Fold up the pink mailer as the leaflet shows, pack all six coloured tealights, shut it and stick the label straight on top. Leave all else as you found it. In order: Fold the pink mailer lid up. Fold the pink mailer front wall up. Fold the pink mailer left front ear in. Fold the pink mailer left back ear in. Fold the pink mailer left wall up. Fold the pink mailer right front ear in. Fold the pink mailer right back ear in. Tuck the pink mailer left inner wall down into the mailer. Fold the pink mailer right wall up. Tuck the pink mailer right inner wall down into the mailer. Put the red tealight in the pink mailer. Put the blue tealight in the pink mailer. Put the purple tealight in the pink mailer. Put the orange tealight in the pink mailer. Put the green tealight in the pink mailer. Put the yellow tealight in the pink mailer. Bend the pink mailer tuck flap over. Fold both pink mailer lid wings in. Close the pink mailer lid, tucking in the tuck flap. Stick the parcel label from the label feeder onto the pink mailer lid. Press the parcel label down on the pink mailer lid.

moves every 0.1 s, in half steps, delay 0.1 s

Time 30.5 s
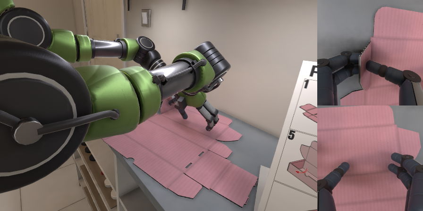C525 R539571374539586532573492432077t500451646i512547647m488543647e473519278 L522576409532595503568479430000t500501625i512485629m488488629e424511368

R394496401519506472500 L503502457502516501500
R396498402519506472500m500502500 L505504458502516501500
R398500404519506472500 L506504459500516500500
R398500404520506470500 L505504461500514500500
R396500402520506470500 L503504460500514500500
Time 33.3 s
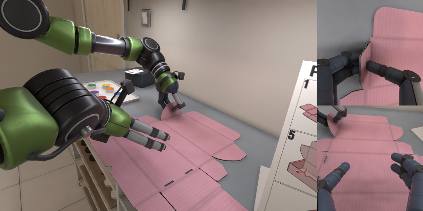C525 R503562340567558546564486424078t500452645i512547647m488547646e435517226 L524576395532595497554479419000t500501625i512485629m488488629e427502366

hold
hold
hold
L497504500 B500499500
L495504506 B499497500
L492504514 B498493500
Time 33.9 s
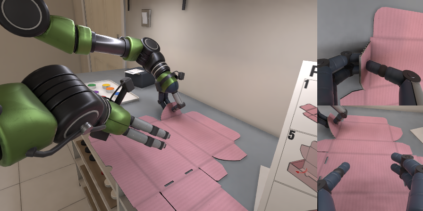C525 R503562340567558546564486424078t500452645i512547647m488547646e435516226 L524576395532595497554479419000t500501625i512485629m488488629e427501366

L490504520 B497490499
L487504523 B497489499
L489504521 B497489499
L489504521 B497491499
R499500502 L489504517 B498494500
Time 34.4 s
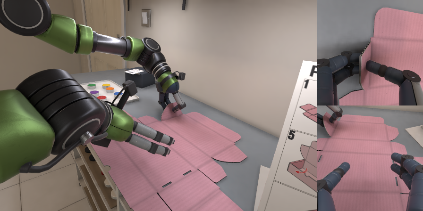C525 R505562334567558546564486424078t500452645i512547647m488547646e436516221 L525576394532595497554479419000t500501625i512485629m488488629e429500364

hold
hold
hold
hold
hold
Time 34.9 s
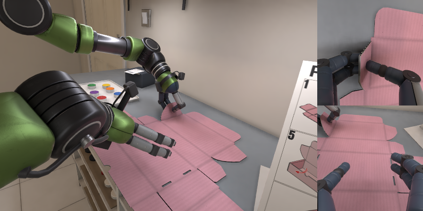C525 R506562334567558546564486424078t500452645i512547647m488547646e437516220 L524576395532595497554479419000t500501625i512485629m488488629e430500363

L497504500502500501500
hold
hold
R490526520 L498498499500500500500
R482554537
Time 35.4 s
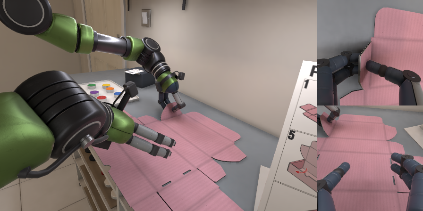C525 R506562334567558546564486424078t500452645i512547647m488547646e437516220 L524576395532595497554479419000t500501625i512485629m488488629e430500363

R479568544
R480566535
R487554520
R492544507
R496528502
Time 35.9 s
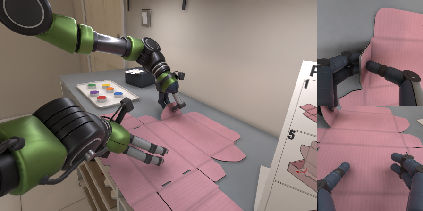C525 R503574340568558546563486424078t500452645i512547647m488547646e441517225 L524576395532595497554479419000t500501625i512485629m488488629e430500363

Rt500499500
Rt500497501 Lt500487489i500511495m500514492
Rt500496501
R499516494t500495501
R499516494494502498500t500494501
